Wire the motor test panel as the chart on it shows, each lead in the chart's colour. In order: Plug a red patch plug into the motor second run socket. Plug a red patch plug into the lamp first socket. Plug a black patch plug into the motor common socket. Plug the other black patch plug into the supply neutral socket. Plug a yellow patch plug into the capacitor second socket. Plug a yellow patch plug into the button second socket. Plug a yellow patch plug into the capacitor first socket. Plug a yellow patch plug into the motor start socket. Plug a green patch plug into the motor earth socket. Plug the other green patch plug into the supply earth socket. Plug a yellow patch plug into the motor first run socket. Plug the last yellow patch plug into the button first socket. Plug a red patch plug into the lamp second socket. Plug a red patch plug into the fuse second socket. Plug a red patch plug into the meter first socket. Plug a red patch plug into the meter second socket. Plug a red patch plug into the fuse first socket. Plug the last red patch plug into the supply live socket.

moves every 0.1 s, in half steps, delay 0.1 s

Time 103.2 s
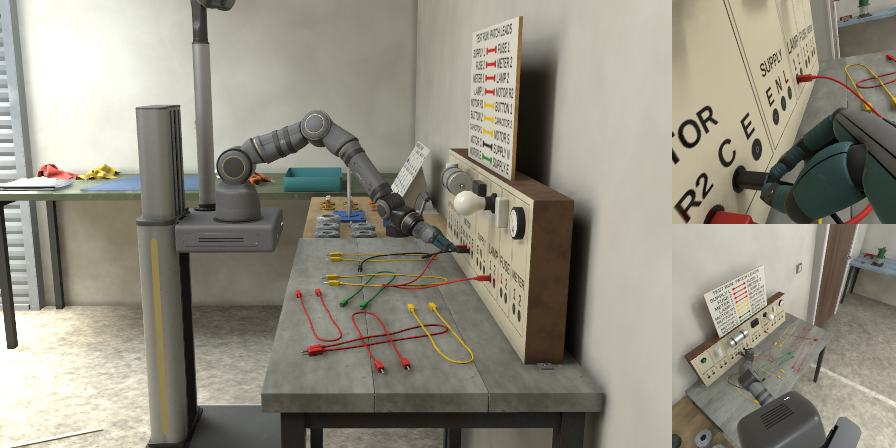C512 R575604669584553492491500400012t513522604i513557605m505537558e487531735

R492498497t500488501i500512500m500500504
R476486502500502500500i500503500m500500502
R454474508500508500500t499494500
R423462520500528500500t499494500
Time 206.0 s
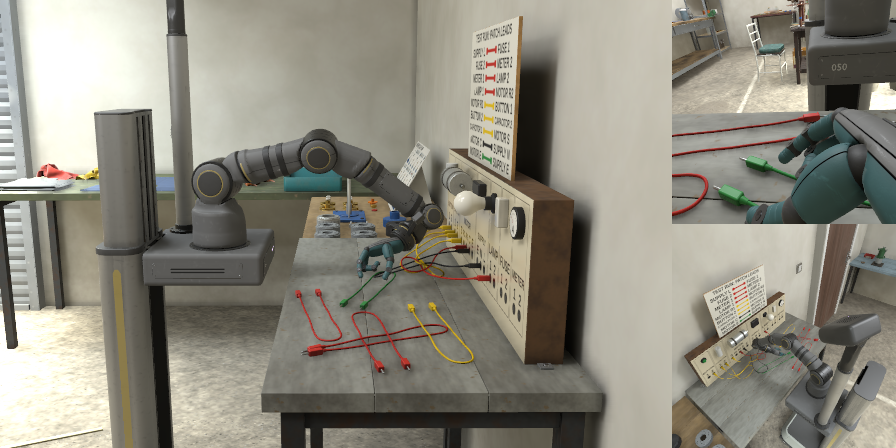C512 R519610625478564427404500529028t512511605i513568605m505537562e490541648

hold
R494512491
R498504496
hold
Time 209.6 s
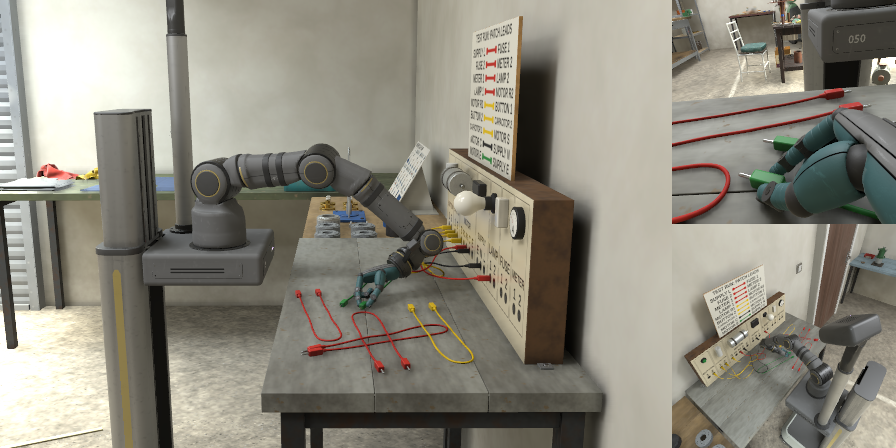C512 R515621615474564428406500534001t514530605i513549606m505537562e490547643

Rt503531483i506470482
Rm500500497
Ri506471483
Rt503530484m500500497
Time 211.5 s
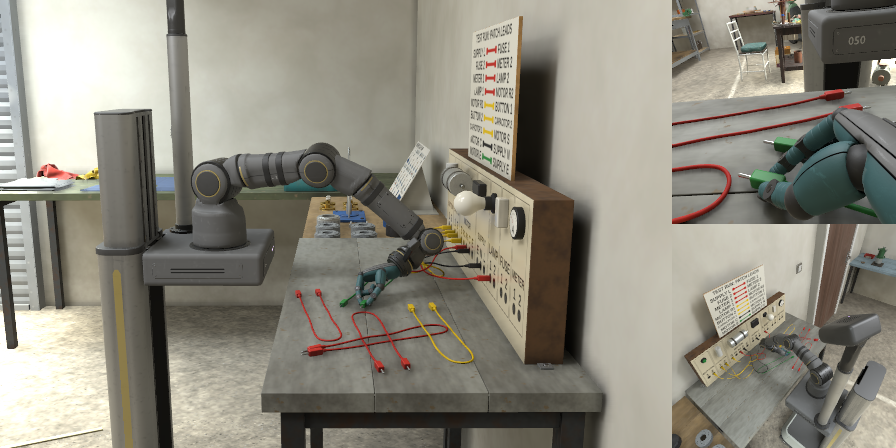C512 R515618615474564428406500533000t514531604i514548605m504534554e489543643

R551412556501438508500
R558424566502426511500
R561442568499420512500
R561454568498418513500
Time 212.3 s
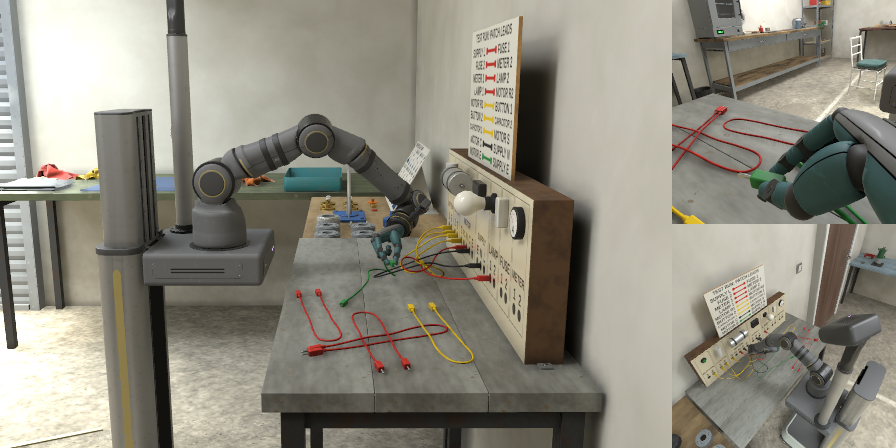C512 R532600631519564425406490468000t514530604i514548605m504534554e486530657

R557478560493416510500
R560480560491416508500
R563480560491416508500e480468517
R567484560490416507500
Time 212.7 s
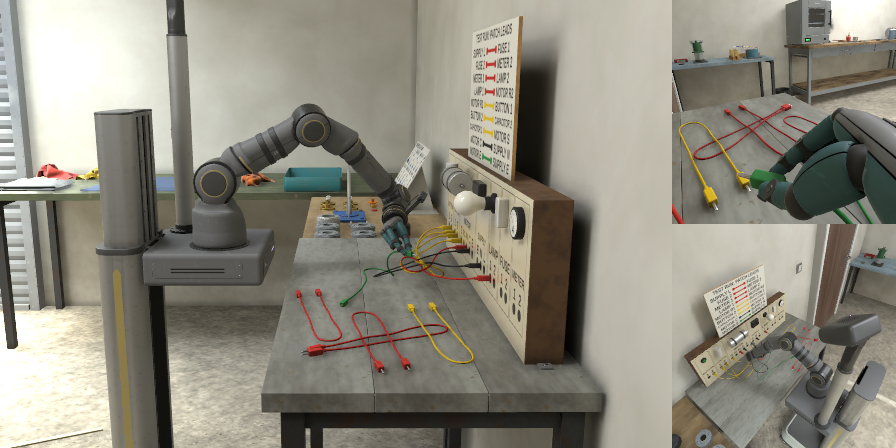C512 R543597642549563439433483428000t514531604i514548605m504534554e483523663

R574490561490418507500
R583498562489418504500
R596512559489422504500
R602526554489430502500
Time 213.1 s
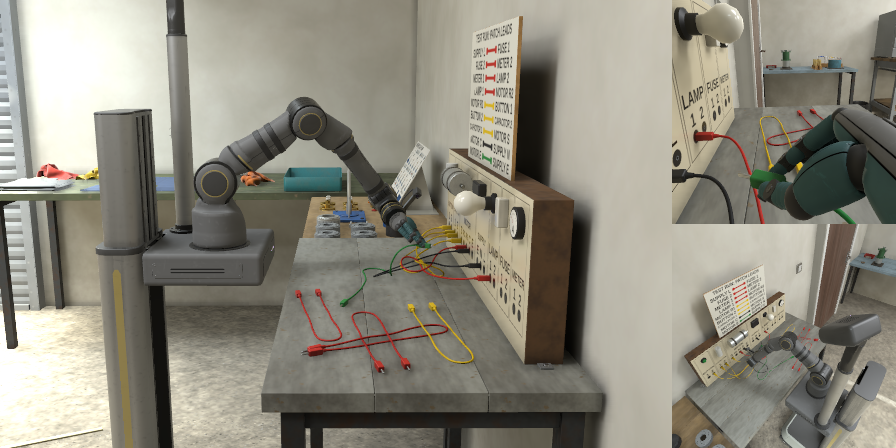C512 R554595651568562461469476408000t514531604i514548605m504534554e481521665

R596538539492450501500
R581544526496470499500
R559540514
R541530506
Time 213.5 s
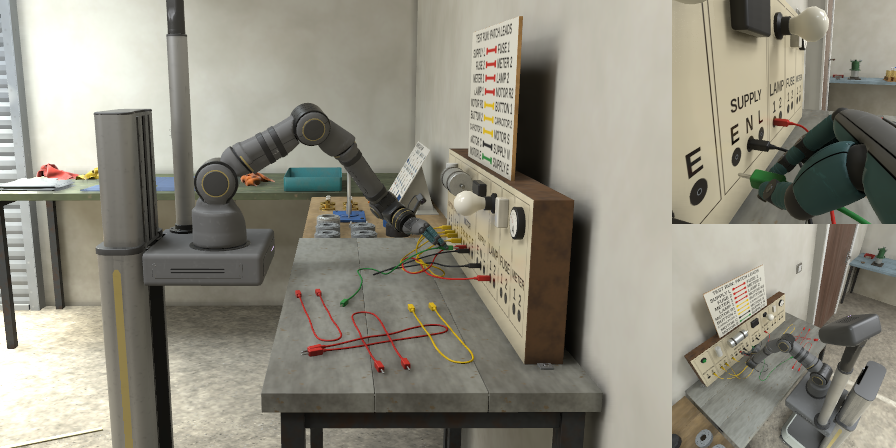C512 R568600658575562477493472404000t514531604i514548605m504534554e485527667

R523518500
R511510498
hold
hold
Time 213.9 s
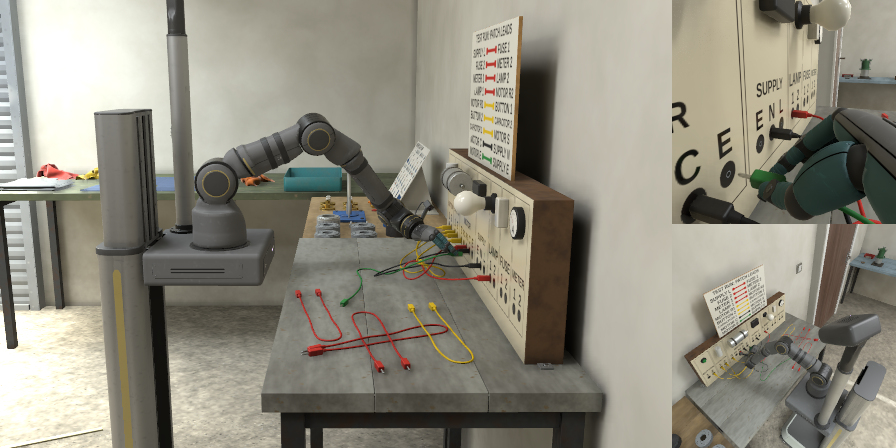C512 R572604659576561478495472404000t514531604i514548605m504534554e486531667

hold
hold
R504498498500498503500
R510498497501496506500
R514498498
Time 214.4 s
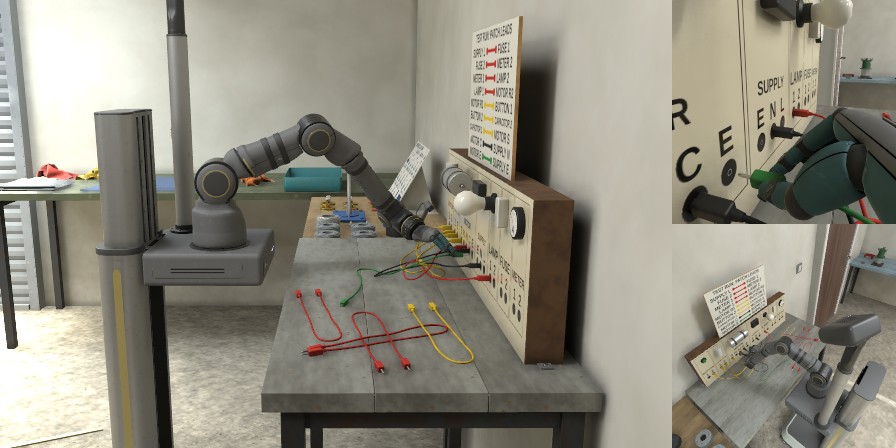C512 R573604659575562479495472404000t514531604i514548605m504534554e486531667

R516498499
R516498499
R516498499
R518500499
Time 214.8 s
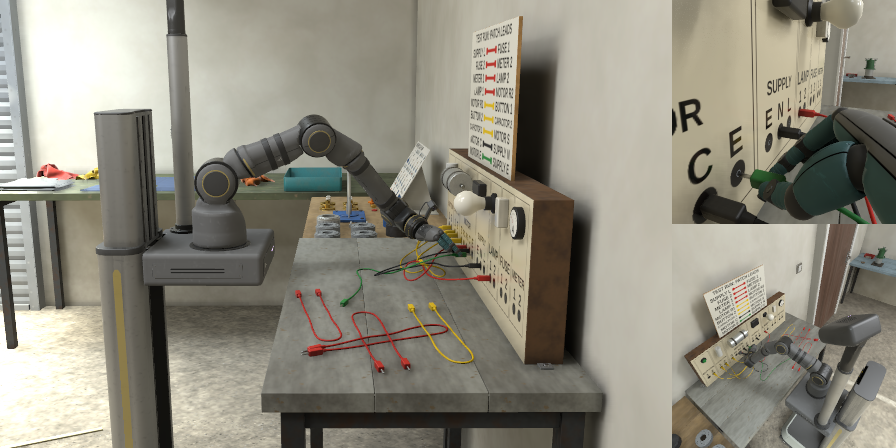C512 R575604659575563479497473404000t514531604i514548605m504534554e487532667

R520500500
R523502502
R525502504
R525502504
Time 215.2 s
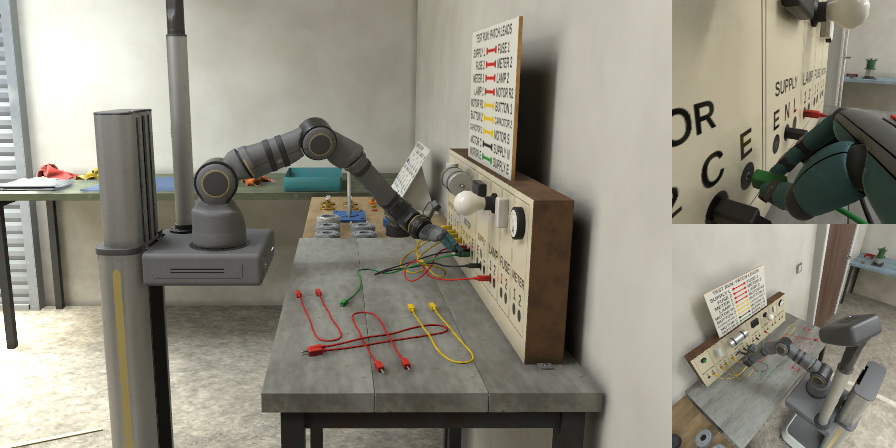C512 R577604659574563479497472404000t513531604i513549605m504534554e487533667

R525502504
hold
hold
R515502504
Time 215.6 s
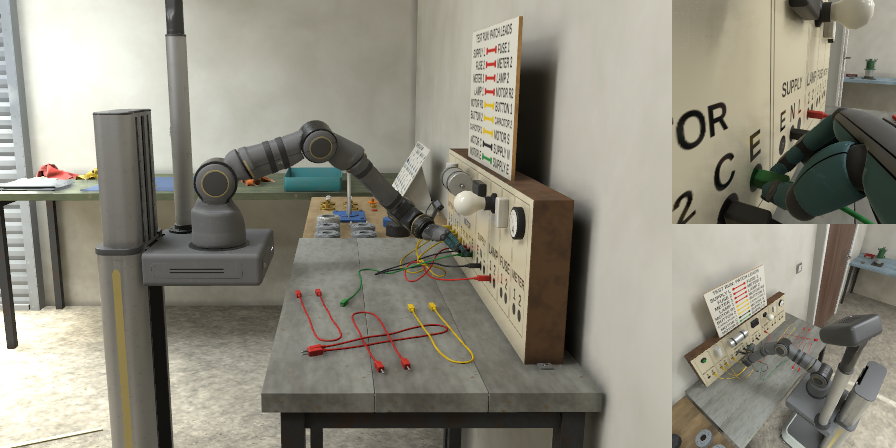C512 R579604659574563479496472404000t511532603i513550605m504534554e488535667

hold
hold
hold
R503502500
R497500498
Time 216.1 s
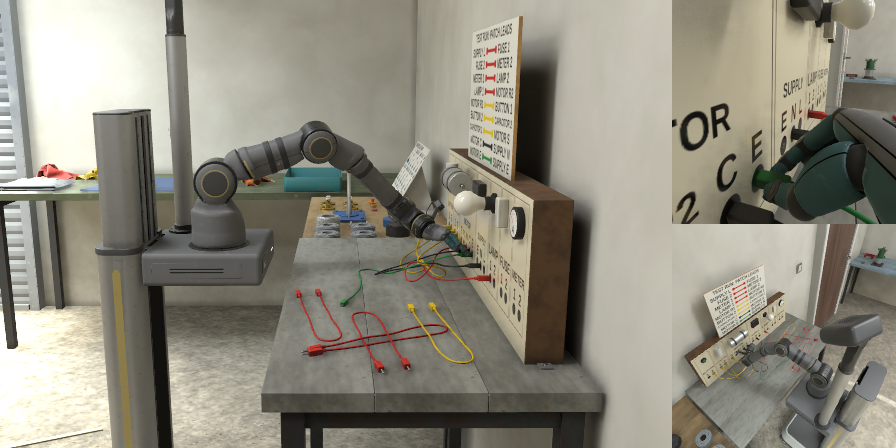C512 R579603659574563479496472404000t510532603i513550605m504534554e488535667

R495500496
hold
hold
hold
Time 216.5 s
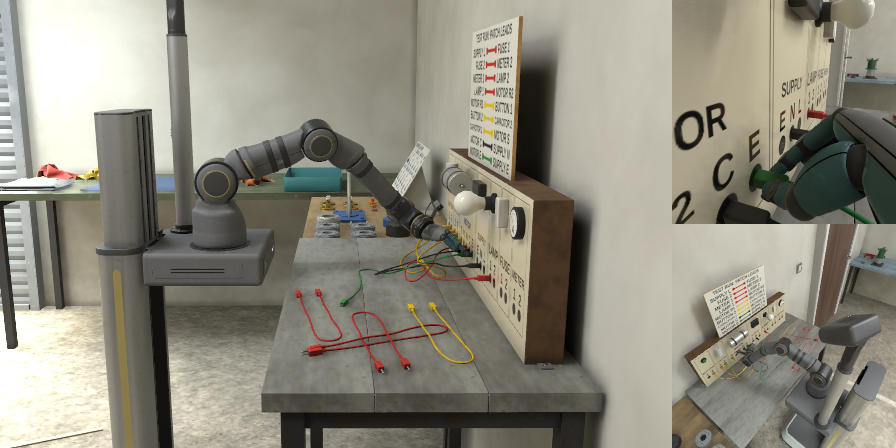C512 R579604659575563479497473404000t512532603i513550605m504534554e488534667

hold
Rt504522490i505476489
Rt501508497i501491497
Rt500499500i500501500
Rt500499500i500501500
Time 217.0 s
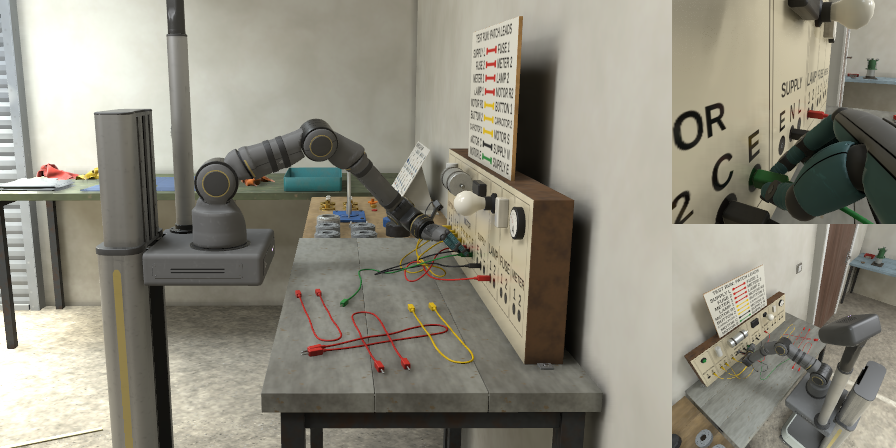C512 R578603659575563479497473404000t512530604i513551606m504534554e488534667

Rt500499500i500502500
Rt500498500i500502500
Rt500494500i500505500m500500501
Rt501488500i500510499m501501503
Rt501484500i500514499m501502506
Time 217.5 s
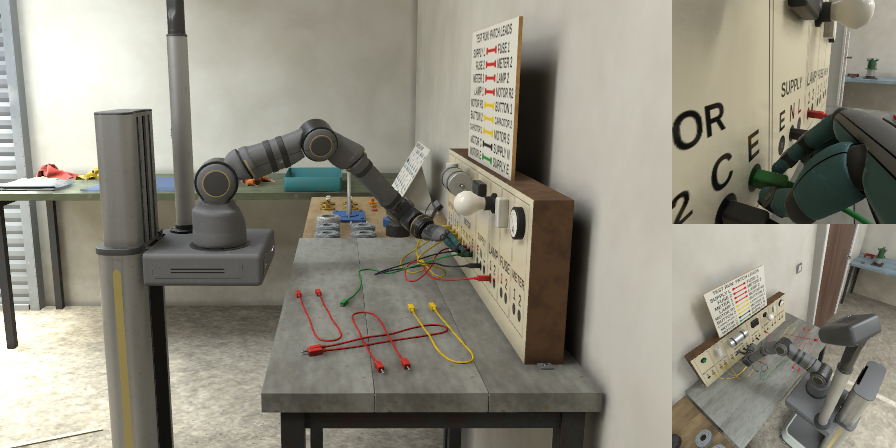C512 R578604659575563479497472404008t512525604i513557606m505534555e488534667

Rt501482501m500502506
Rt501482500i500506500
Rt501482500m500501503
Rt501482499
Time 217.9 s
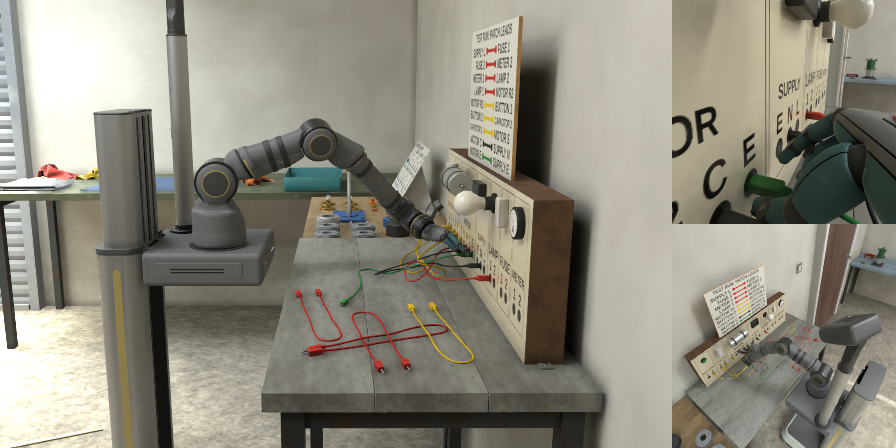C512 R578603657575563479496473404021t513518604i513568605m505536561e488534666

Rt501482499
Rt500481499
Rt500481499
R495500516t500480499
R478490516t500479499
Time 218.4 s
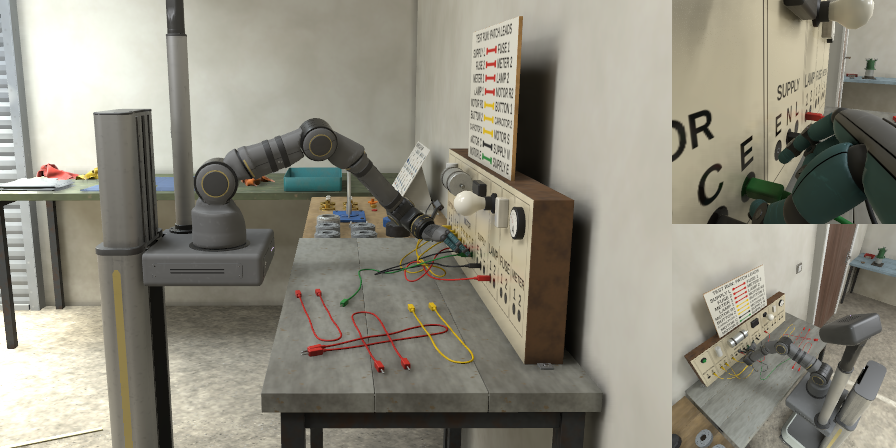C512 R578603656575563479496473404024t513515604i513568605m505536562e488533666

R452476514
R414464508500500500500t500479498
R386458492501506498500
R371466476504528498500
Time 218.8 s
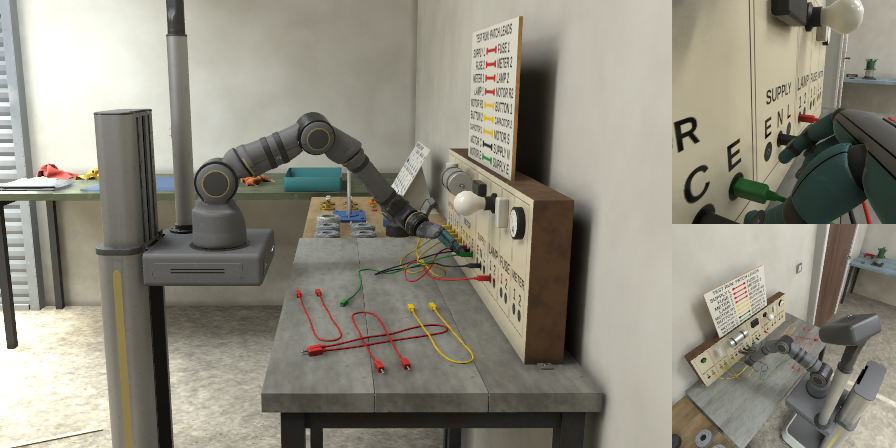C512 R571600658575563480497473404038t513501604i513568605m505536562e484525666

R368474463506554495500t500503500
R377488460509574492500t499513501
R390498463510586490500t499515501
R404506465508590489500
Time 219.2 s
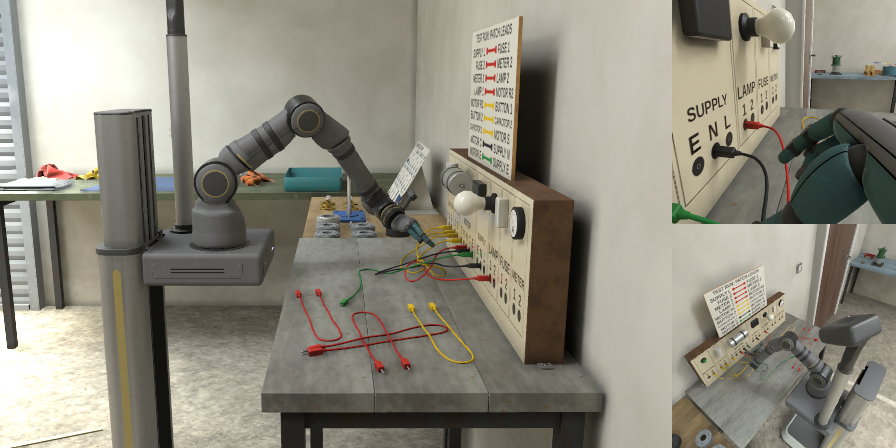C512 R553596653570562464473477407036t513503604i513568605m505536562e480519665

R414510465507592488500
R420512467505592486500
R425512466505592486500
R428512466504590485500
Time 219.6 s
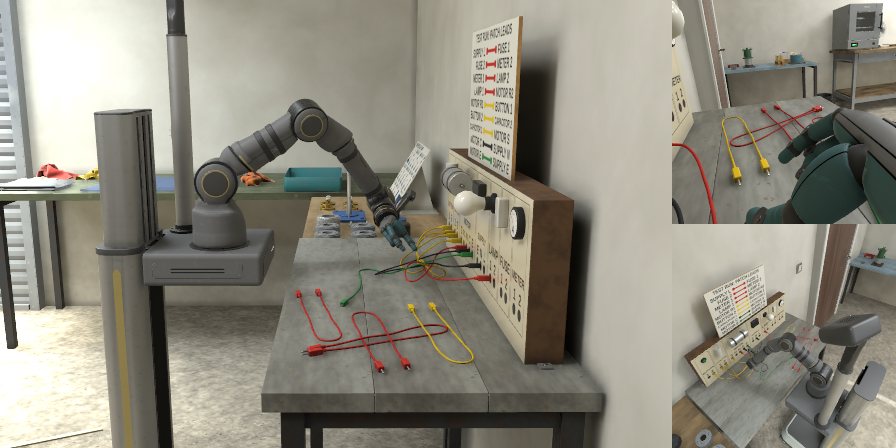C512 R541597647554560441437482424029t512510604i513568605m505536562e482522666

R429512464501590486500
R429516464499590484500
R429516462498590486500
R428520459495590486500
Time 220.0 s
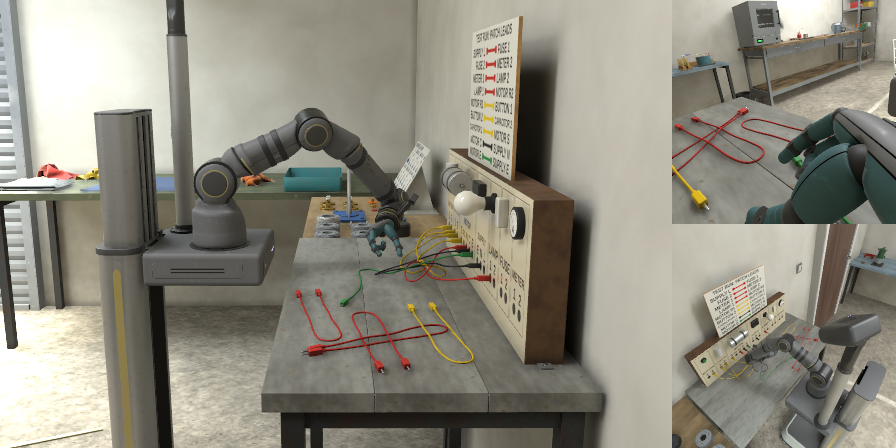C512 R527600641523557421407490466029t512511604i513568605m505536562e486529662

R425526454494590488500
R421540446492588487500
R420554440493582490500
R430566443493560492500e507534438
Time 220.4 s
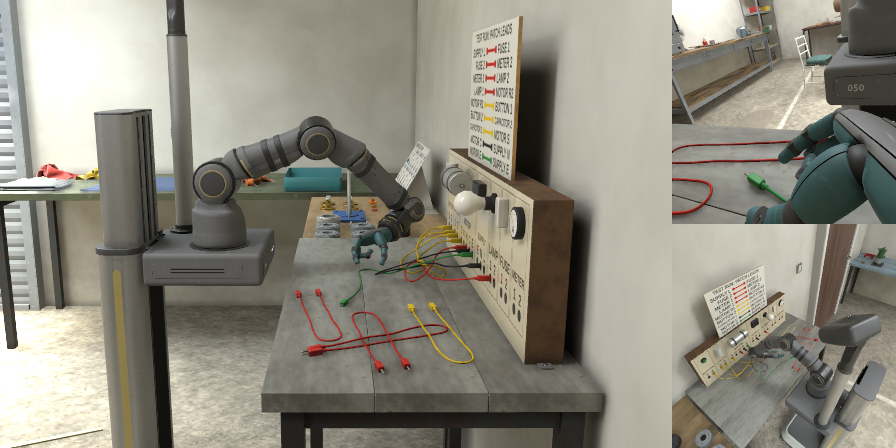C512 R515604634489554417401497511029t512511604i513568605m505536562e488533655

R447566450e506532452
R468552466
hold
hold
